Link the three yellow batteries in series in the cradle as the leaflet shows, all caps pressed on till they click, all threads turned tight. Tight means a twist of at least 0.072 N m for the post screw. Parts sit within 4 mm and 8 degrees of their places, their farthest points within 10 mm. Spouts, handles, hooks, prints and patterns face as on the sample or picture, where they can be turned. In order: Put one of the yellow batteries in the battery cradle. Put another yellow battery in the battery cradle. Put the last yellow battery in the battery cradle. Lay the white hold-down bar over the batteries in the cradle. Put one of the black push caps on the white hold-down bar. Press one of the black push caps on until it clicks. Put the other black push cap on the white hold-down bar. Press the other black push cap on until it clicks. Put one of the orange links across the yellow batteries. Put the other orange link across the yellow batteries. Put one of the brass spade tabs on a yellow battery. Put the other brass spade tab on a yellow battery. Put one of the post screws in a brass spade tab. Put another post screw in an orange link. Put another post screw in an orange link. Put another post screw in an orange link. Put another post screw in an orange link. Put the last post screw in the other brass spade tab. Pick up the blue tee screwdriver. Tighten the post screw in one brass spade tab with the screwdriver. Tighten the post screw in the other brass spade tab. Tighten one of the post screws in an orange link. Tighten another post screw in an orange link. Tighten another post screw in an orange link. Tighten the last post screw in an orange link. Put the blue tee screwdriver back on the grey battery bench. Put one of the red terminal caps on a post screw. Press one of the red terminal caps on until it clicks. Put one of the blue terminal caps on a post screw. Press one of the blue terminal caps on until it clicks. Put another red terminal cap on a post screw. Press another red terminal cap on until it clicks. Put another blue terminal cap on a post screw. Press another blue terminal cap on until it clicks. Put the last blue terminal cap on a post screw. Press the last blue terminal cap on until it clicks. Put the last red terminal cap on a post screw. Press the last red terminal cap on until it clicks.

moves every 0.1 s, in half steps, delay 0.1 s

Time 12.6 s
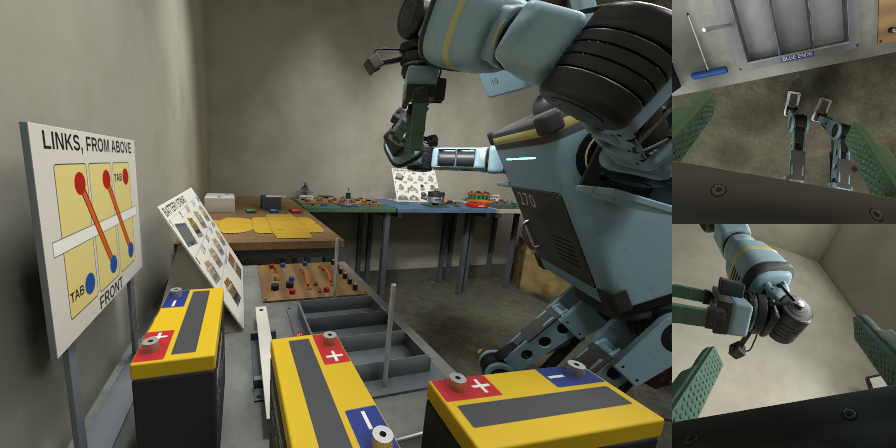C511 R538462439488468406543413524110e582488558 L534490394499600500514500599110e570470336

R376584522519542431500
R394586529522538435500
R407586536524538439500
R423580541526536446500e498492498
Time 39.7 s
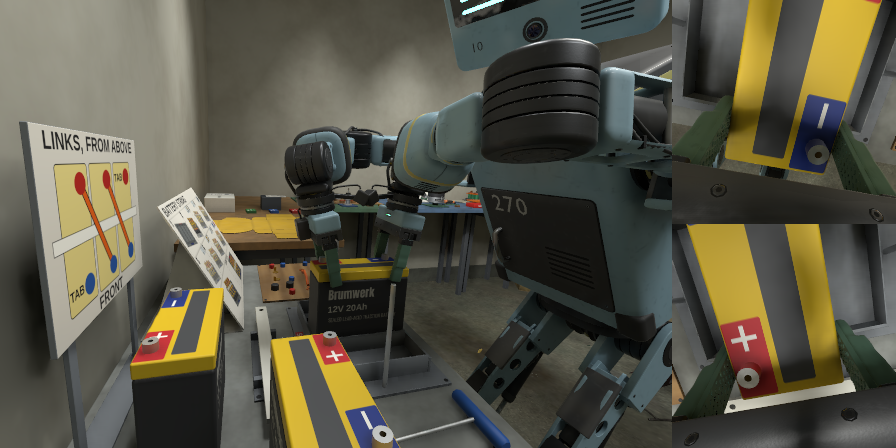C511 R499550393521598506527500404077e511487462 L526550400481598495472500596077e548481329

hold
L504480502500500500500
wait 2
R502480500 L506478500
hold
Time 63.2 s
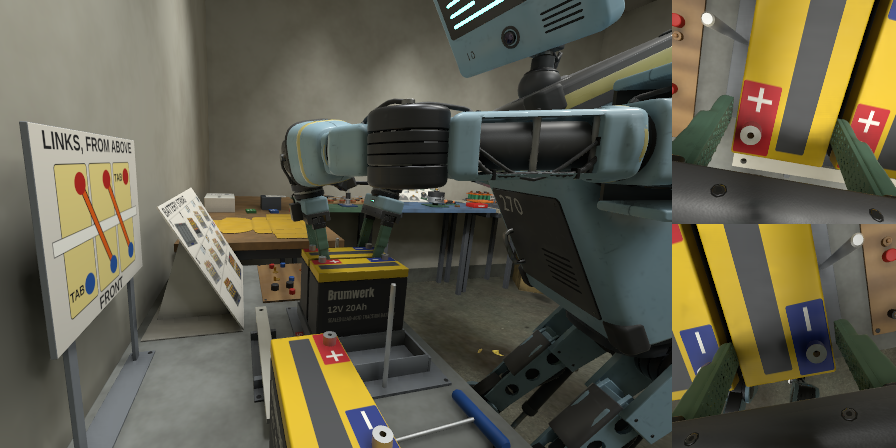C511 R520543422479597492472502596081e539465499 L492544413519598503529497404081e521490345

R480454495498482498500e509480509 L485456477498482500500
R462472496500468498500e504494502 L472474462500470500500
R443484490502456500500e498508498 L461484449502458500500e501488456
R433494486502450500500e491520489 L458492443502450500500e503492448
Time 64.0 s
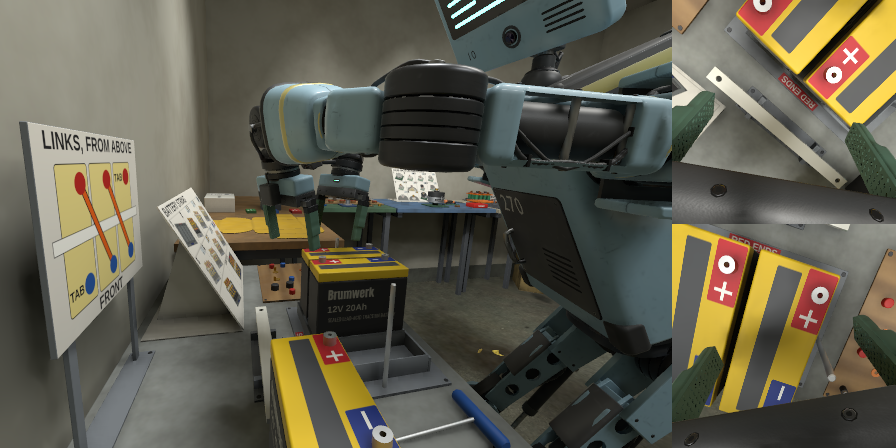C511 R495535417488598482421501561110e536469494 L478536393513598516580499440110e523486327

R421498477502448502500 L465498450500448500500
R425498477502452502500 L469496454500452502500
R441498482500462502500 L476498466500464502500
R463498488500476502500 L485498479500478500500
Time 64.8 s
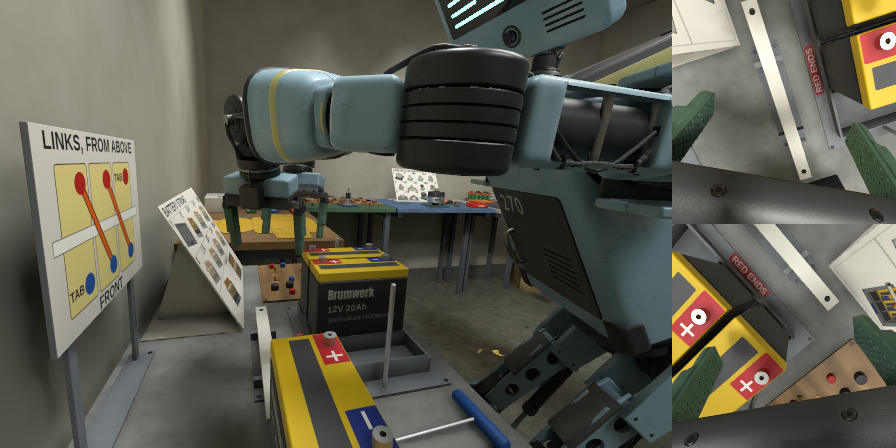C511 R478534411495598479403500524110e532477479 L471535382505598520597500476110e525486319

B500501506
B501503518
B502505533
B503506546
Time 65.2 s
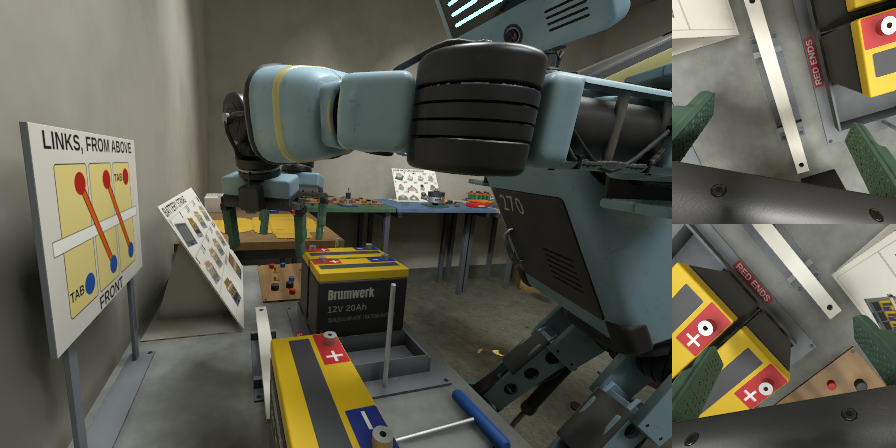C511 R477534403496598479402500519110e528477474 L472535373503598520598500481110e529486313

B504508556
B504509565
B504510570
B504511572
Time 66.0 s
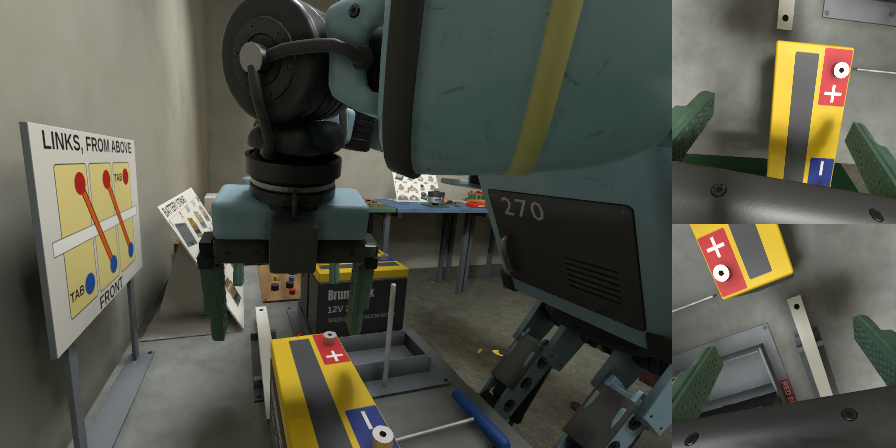C511 R487534337504598480402500480110e507477422 L493535307495598520598500520110e570486275

B502505535
B502503521
hold
R498500502
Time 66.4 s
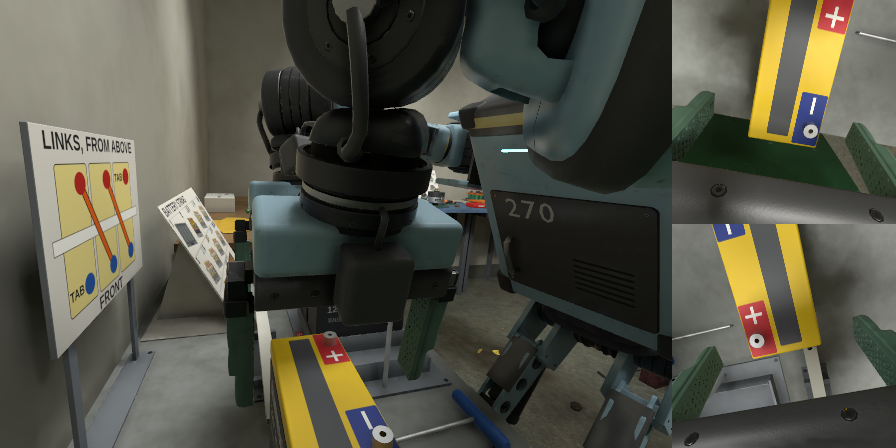C511 R492534325506598480404500473110e505477412 L500535296494598520596500527110e579486269

hold
hold
hold
hold
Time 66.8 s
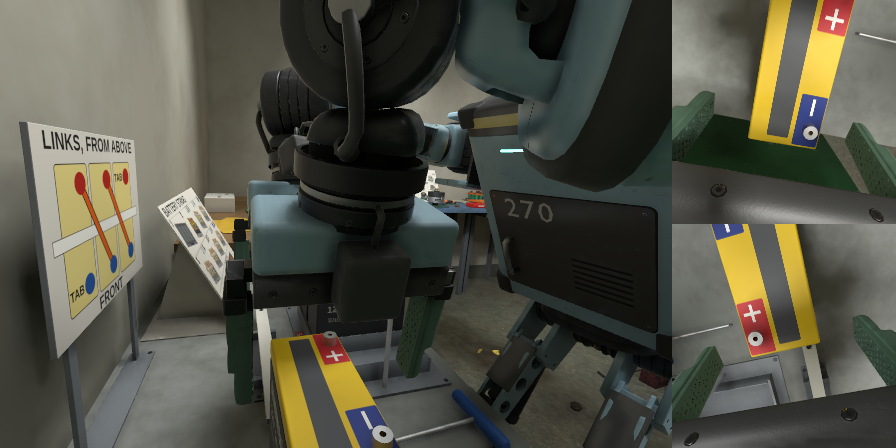C511 R492534326506598480404500473110e505477413 L500535297494598520596500527110e578486270

hold
R502506498500500500482 L502506500500500500482
R504516496 L506516496500498500500
R506528494500498500500 L510528495
R508538495 L511536493500498500500
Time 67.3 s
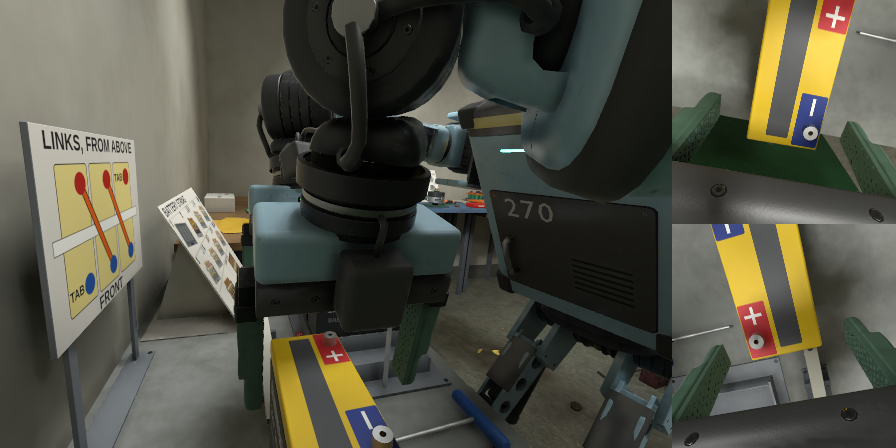C511 R492536326506598480404500473092e505479412 L501538297494598520596500528092e579488269

R508544495 L510546495
R506548494500498500500 L508550497500498500500
R502544496 L506544498
R502536500 L502534498
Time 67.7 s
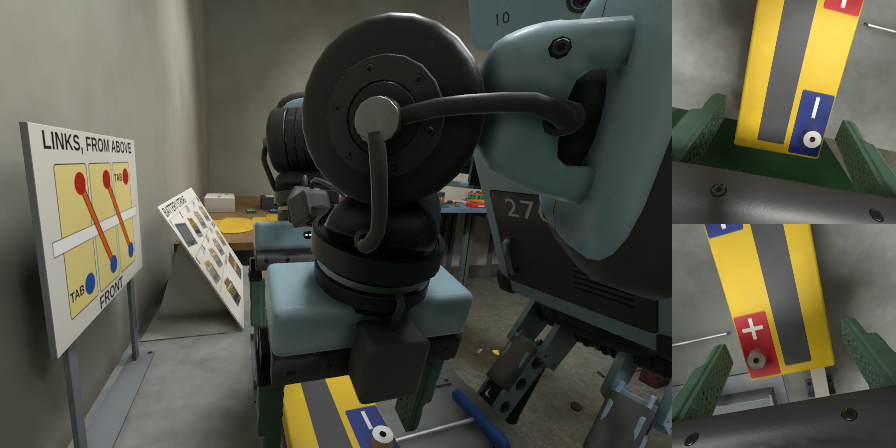C511 R494546324506598480404500472092e505485410 L503548296494598520596500529092e581493267

R502524500 L500524500
R500514500 L500516500
R500506500e500496494
R500502500 L500502500
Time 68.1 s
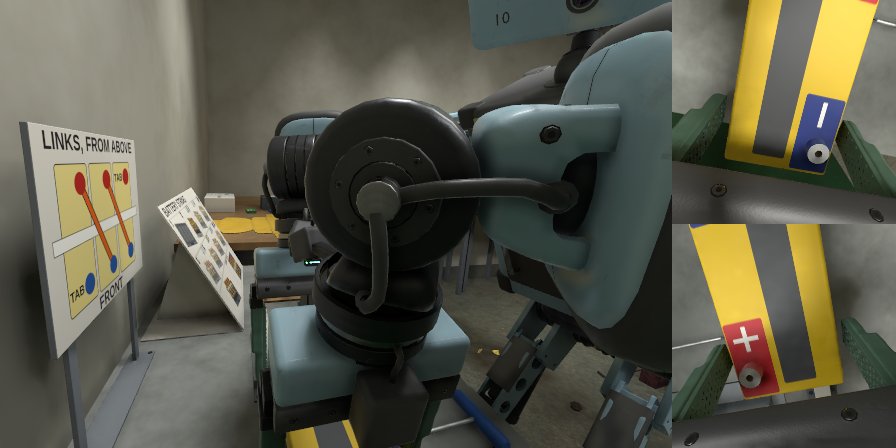C511 R494551325506598480404500472092e505486410 L503552295494598520596500529092e581495268

hold
hold
R500500500500500500460 L500500500500498500460
R500500500500500500460 L500500500500498500460
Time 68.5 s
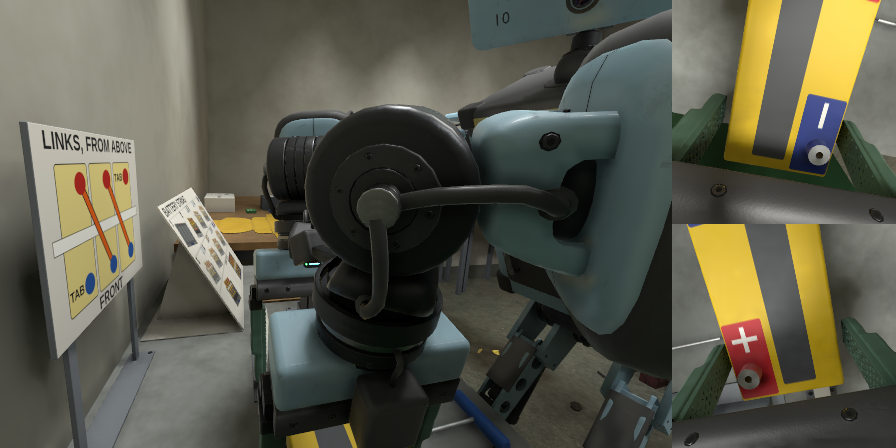C511 R494551324506598480404500472086e505486410 L503552295493598519595500530091e581495268

R500500500500500500460 L500500500500500500460
R500500500500500500490 L500500500500500500460
R500500500500500500490 L500500500500500500490
R500500500500500500490 L500500500500500500490
L500500500500500500490
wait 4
R500494500 L500494500
R500488500 L500488500
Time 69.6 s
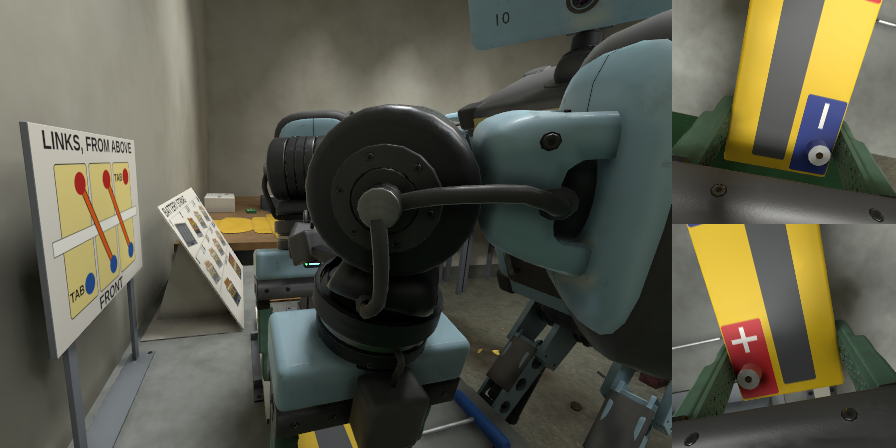C511 R494551325506598480404500472077e505486410 L503552295493598519595501530077e581495267

R500482500 L500482500e498484500
R500476500 L500478500
L500476500
R500472500 L500472500
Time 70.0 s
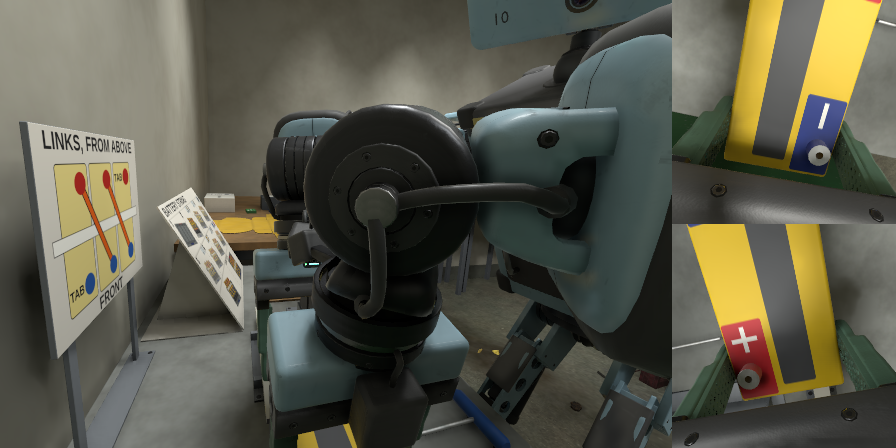C511 R493551324506598480404500471077e505485410 L503552295494598520595500530077e581494267

R502460500 L502462500
R502448500 L502448502
R504438502 L504438502500502502500
R506442504 L506424502
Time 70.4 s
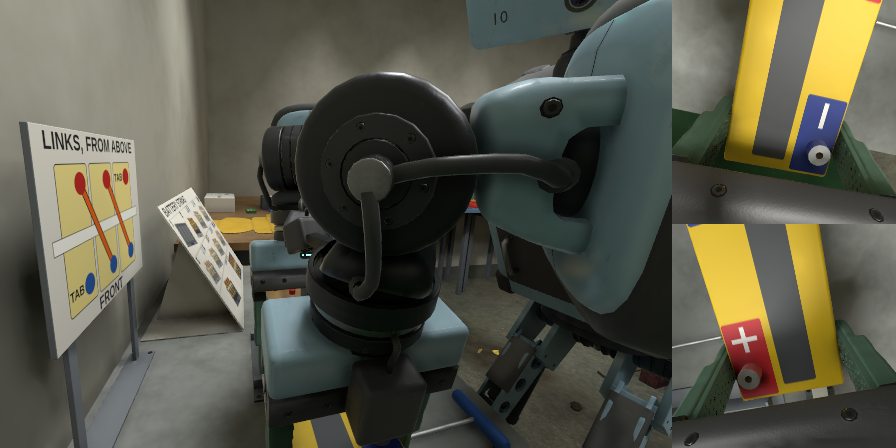C511 R493546324506598480404501472077e505483410 L502548295494598520595500530077e581492267

R504432506 L506432502
R502444506 L502446502
R502462506 L504466502
hold
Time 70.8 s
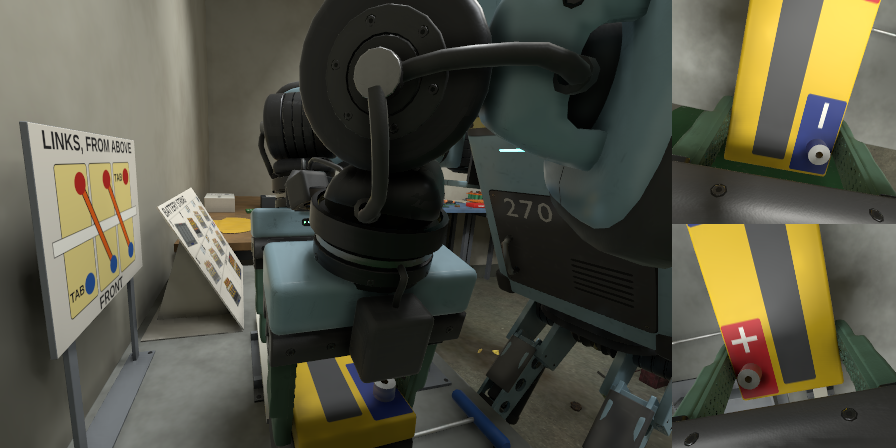C511 R493540324506598481404501472077e505480411 L503541295494598520596500530077e581489267

hold
L504474500
L504472502
R502464504 L504466500
R502456504 L504458500
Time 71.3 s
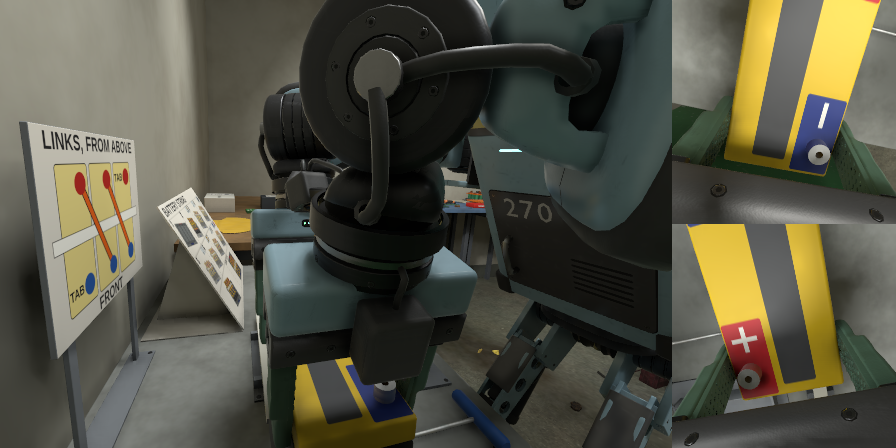C511 R493540324507598480404501471077e505480411 L502541295494598520595500530077e581489267

R504442504 L506442500
R504428504 L506430500
R504412504e504460500 L506412502
R502400506e506446500 L506402502
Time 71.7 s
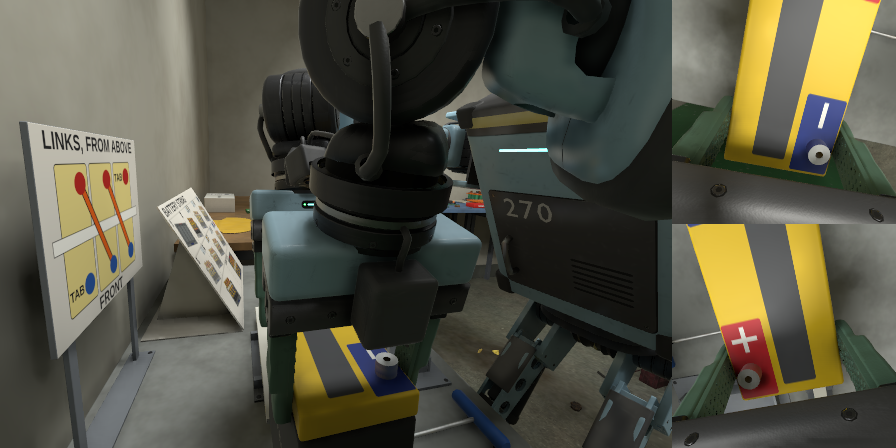C511 R493533324507598481404501471077e506476411 L502534295494598521595499530077e581485267

R502392504e510440501 L506392500e496444506
R504390506 L506390502
R502386506498500504500 L506386502498500502500
R501396510500498504500 L510398507498498502500
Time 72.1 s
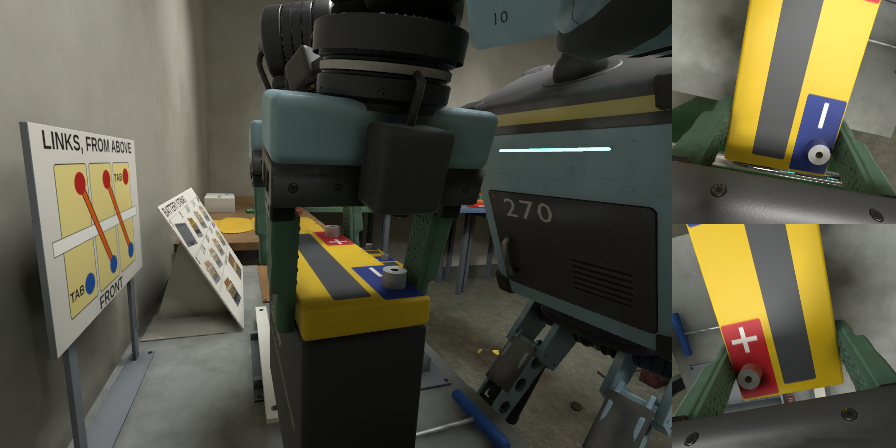C511 R493515324507598480404501471077e508466410 L502516295494598520595499530077e580476269

R501408514500492502500 L515410513498492502500
R499420518498486502500 L519420519498486502500
R498434524498482502500 L524436528498482502500
R500446528498478502500e503474512 L528448534498478502500e512468495
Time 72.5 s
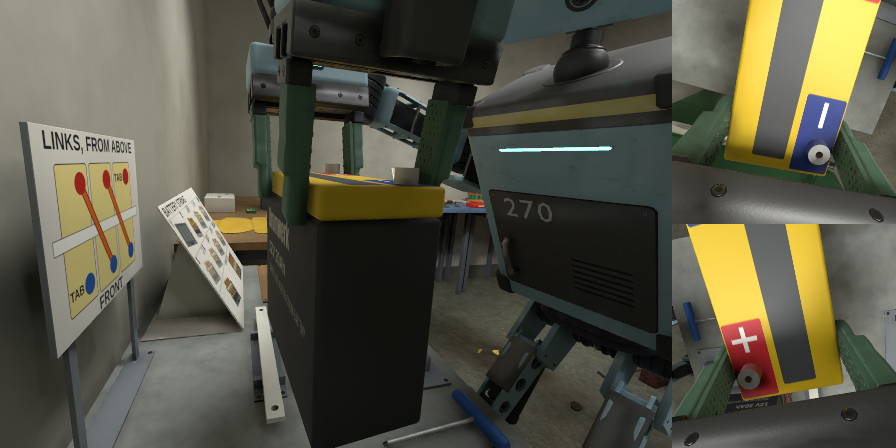C511 R493502326509598481407501463077e509462410 L504503298492598520592499539077e581470269

R500458532498474502500 L533460542498474502500
R500464534500470502500 L535466546498470502500
R498466534500470502500 L535470548498470500500
R498468532498470502500 L535472548498470500500
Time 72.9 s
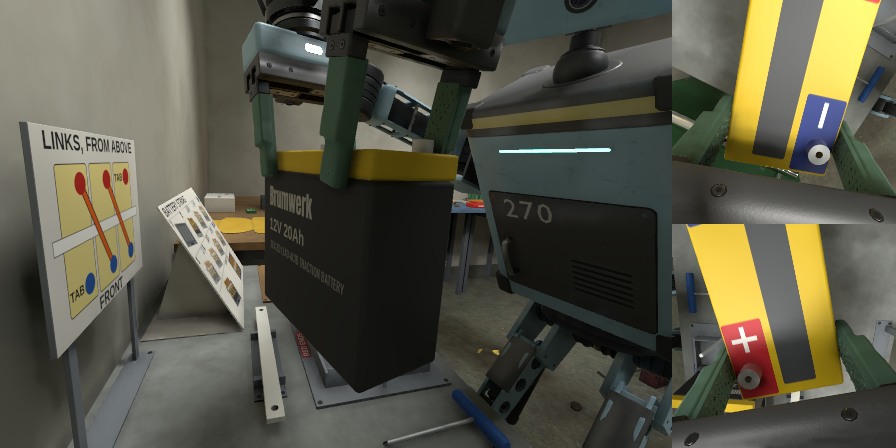C511 R492499332512598483418501443077e508461414 L509500307488598517581500558077e584468267

R498470532498468502500 L535474550498468500500
R500470532498470502500 L535474550498468500500
R500470532498470502500 L535474552498470500500
R500470530500470502500e501486510 L533474552498470500500
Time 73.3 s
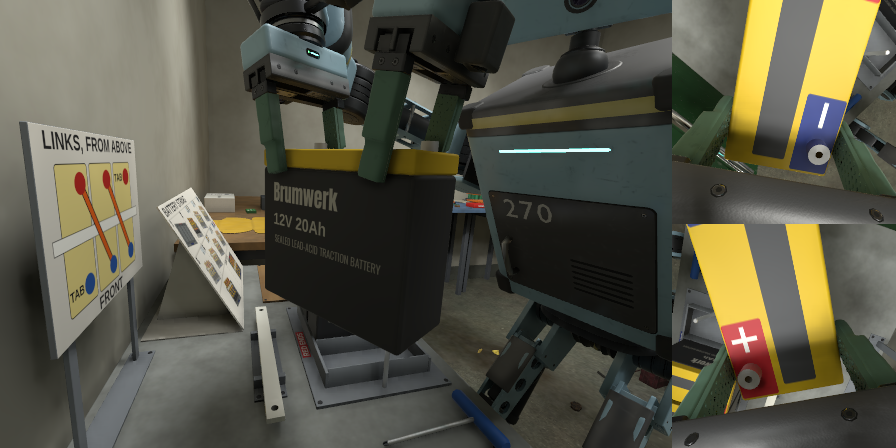C511 R492498337516598486436500424077e506463417 L514499317484598513564500577077e584465268

R500472528500470502500e501486508 L533476552498470500500
R500472528500470502500e501488508 L531476552498470500500
R500474528500470502500 L531478554498470500500
R502474528500470502500 L530478556498468500500
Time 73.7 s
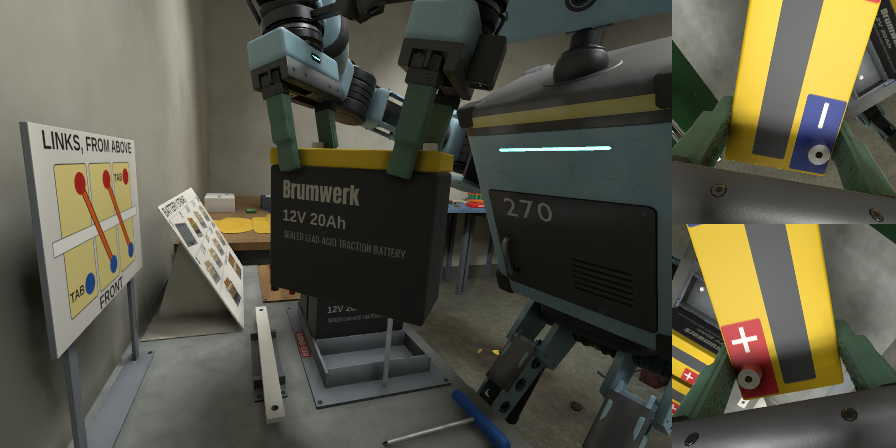C511 R493498342519598491457500410077e505463419 L518499328481598509542500591077e582461271

R502472526500470502500 L531476554498468500500e484472527
R502472526500470502500 L528478556498468498500e482468533
R502472526500470502500 L526478556498470498500e482466537
R504472526500470502500 L526478556498468498500e479468541
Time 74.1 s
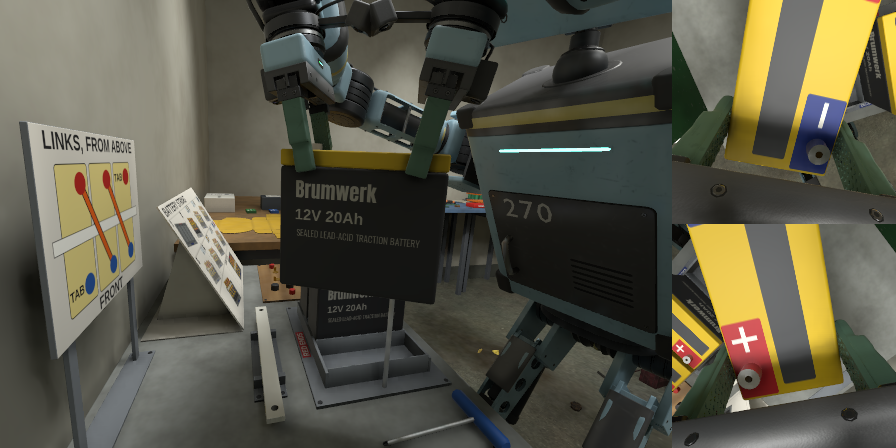C511 R494498346521598496481500402077e504463421 L522498340479598504518500598077e577456278

R506472524500468502500 L526480556498468498500e481468541
R507472522500468502500 L526480556498468500500e481468545
R509474523500470502500 L525480554498470498500e481470547
R507474522500472502500 L523478550498472498500e483470547
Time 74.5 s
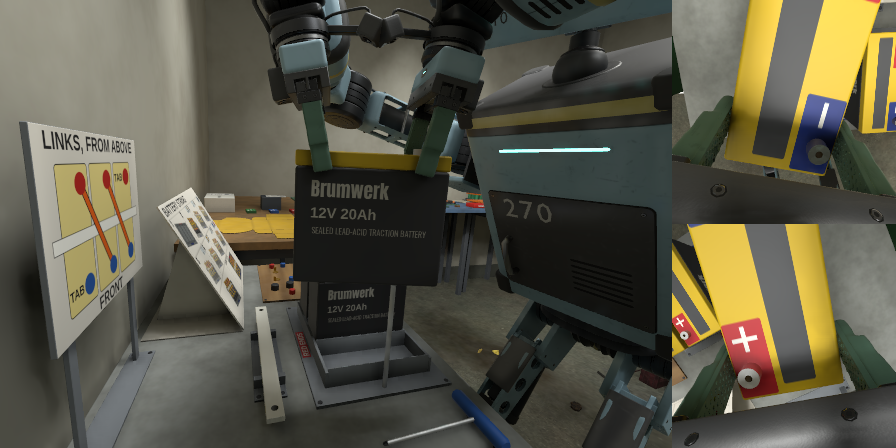C511 R496498351522598501507499400077e504464423 L524499352478598498492500600077e572452287

R505472518500478502500 L521478543498476498500e487474541
R503474514500482502500e501486508 L518480535498480498500e492480534
R501474510500488502500e503482508 L517480523500488498500e496484524
R499472508500492504500e506478506 L515478517500492498500e501484516
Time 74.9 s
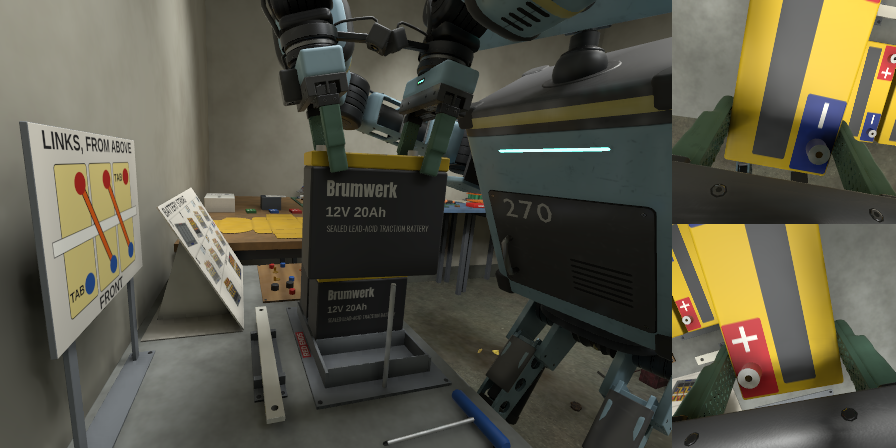C511 R498498354522598504523499403077e503463425 L526498360479598495476500597077e570449294

Re506480502 Le501488510
Re504486500 Le502492506
Re504488500 Le502492504
Re504490498 Le502494504
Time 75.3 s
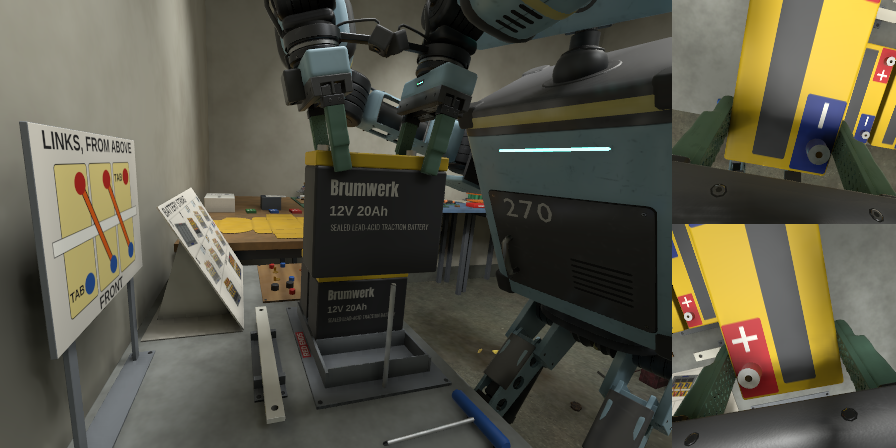C511 R498498354521598505525499403077e504462425 L526498361479598494474500597077e569448294

Re504490498 L514480505e502494504
Re504488500 Le504492504
Re506480494
R496474502500500502500 B495495501
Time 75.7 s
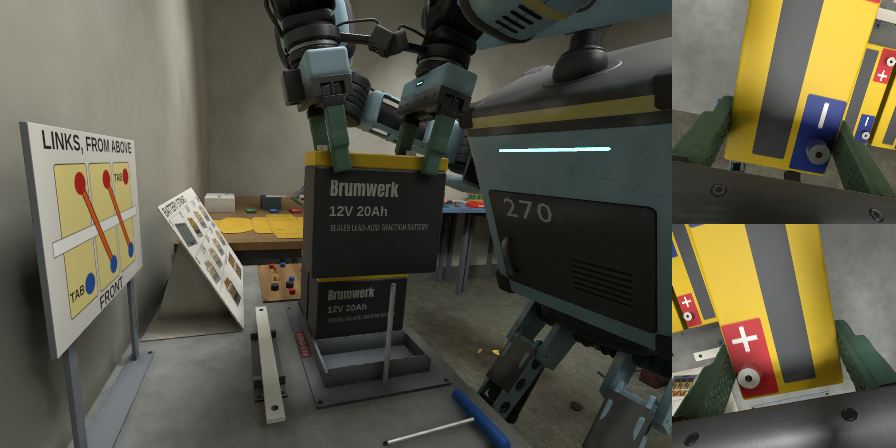C511 R498498354521598505525499403077e504462425 L526498361479598494474500596077e569448294

B487487502
B480479503
B477475503
B478476503
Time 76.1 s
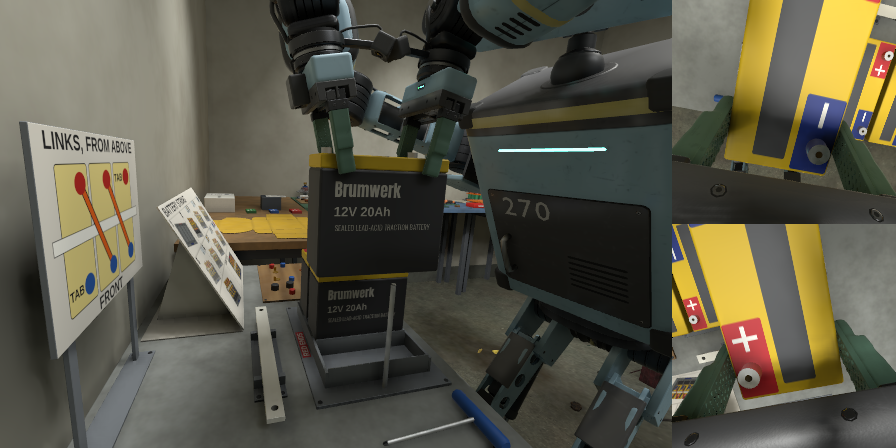C511 R501498361522598505526499403077e507462434 L529499368480598494473501596077e574448304

L514480505500500498500 B484482503
B492492502
hold
hold
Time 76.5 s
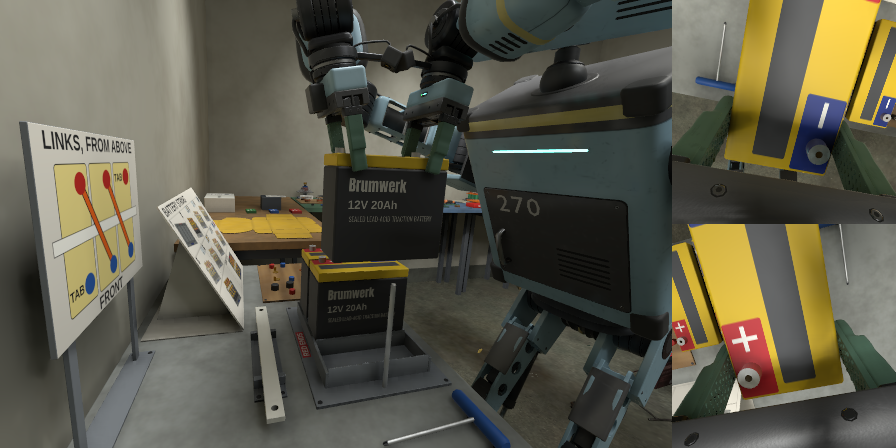C511 R505498370522598505527499404077e509462440 L532498377480598494472500596077e576448310

hold
hold
hold
hold
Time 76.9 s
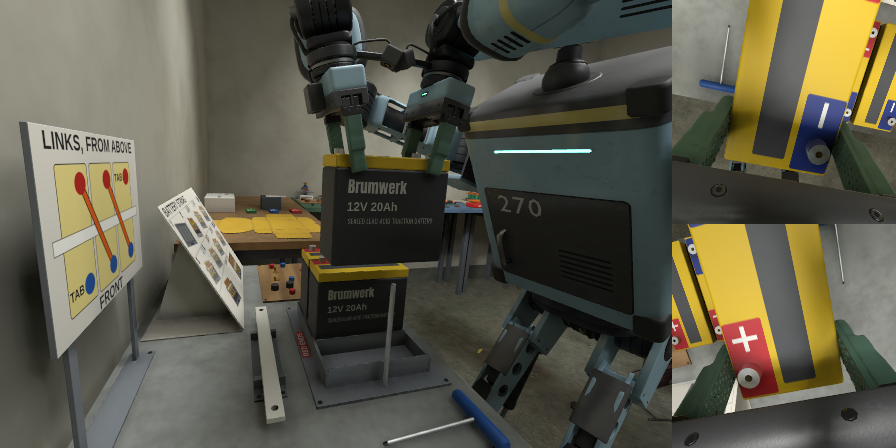C511 R504498369521598505527499404077e509462440 L532498376479598494472501596077e576448310

hold
R504484500502500500500 L508484503502500500500
R506490502 L510490503
R506498504504500502500 L510500505504500502500
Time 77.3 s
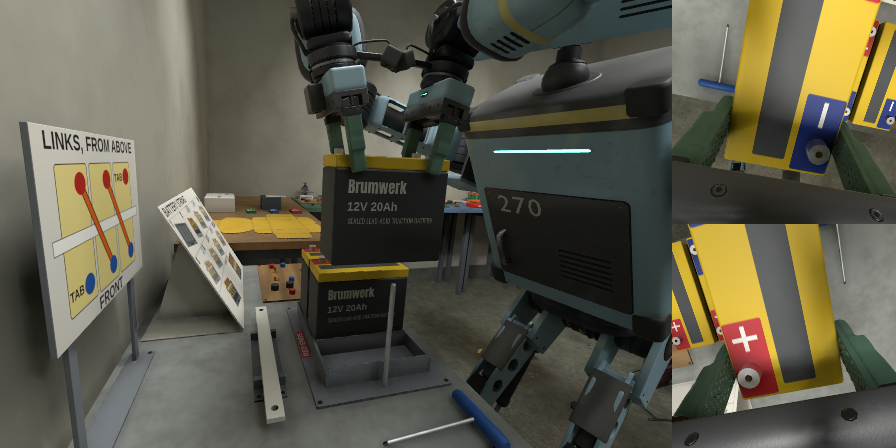C511 R505499369522597506527500404077e508463439 L532499376480598495472500596077e576449309

R504506502504500502500 L508508505504500502500
R504522502 L508522505504500500500
R504532502504500500500e494522502 L508532505504500500500e498508498
R504540506e494524504 L508540507e490530493
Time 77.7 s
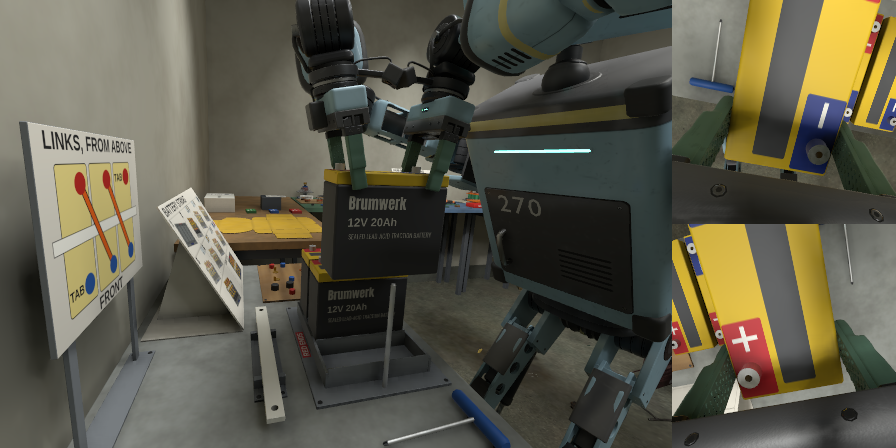C511 R505507369521597508527502404077e507467440 L532507376479598497472497596077e575453308

R504544506e494524506 L506544506e486538493
R504548506e494526506 L506548506e488530499
R502546504e496524504 L504546506502498500500e490524501
R504546504e496524502 L506546506e488528503
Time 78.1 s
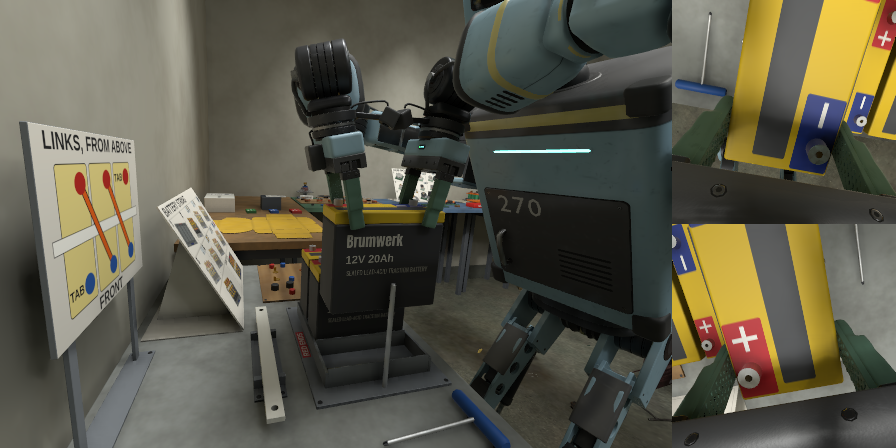C511 R505522370521597509526503404077e505475441 L532522377479598498473497596077e572462307

R504540504e498522502 L506542504e492528503
R504534504e498518502 L506534504e492522503
R504520504e500510502 L504522504e494514506
R504506504e500504500 L504508504e496508504
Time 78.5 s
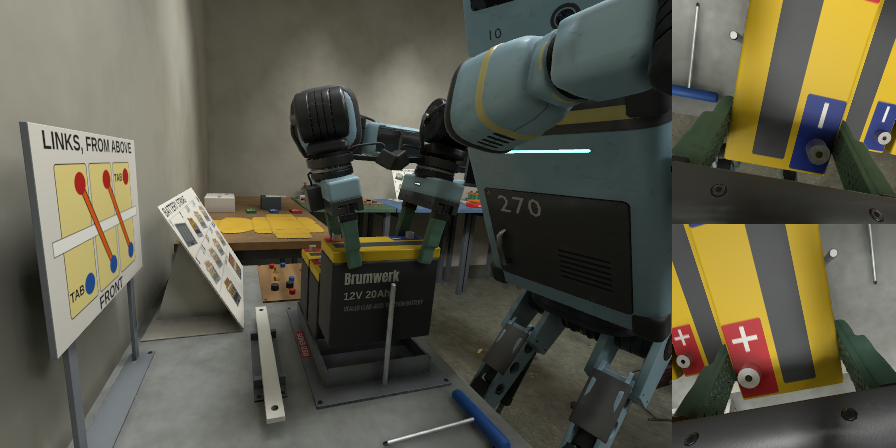C511 R505535371521597509526503404077e505481442 L532536378479598498473496596077e569468308

R504494502e500500498 L504496504e498502502
R504486502e500496498 L506488502e500498502
Re500492496 Le502492500
Re500488498 Le502490500
